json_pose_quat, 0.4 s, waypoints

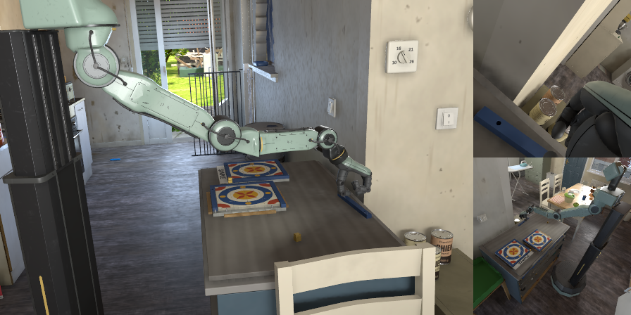R 834 272 51, 0 0 -100, 96 29 0, 10, tips 22 36 128, 24 77 131, 8 53 89, -14 49 79. Base. Camera 560 -1166 617, -9 96 -27, 100 8 -5
{"arm": {"position": [0.834, 0.272, 0.051], "rotation": [0.000, -0.597, -0.803, 0.002], "gripper": 0.010, "thumb": [0.022, 0.036, 0.128], "index": [0.024, 0.077, 0.131], "middle": [0.008, 0.053, 0.089], "ring": [-0.014, 0.049, 0.079]}, "base": [0.000, 0.000, 0.000]}

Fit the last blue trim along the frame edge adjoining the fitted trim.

{"arm": {"position": [0.834, 0.272, 0.027], "thumb": [0.022, 0.037, 0.128], "index": [0.023, 0.076, 0.130], "ring": [-0.014, 0.049, 0.078]}}
